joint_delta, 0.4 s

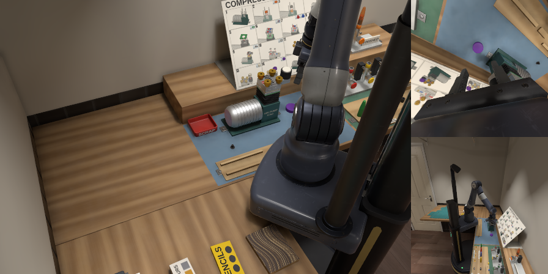R joints 73 26 107 11 47 89, 196 -339 155, 14 3 -99, -18 98 0, 56. Torso joints 580. Base. Camera -31 794 964, 32 -63 -71, -89 -46 1

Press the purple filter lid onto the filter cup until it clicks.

R498570519516410480500 B500500500
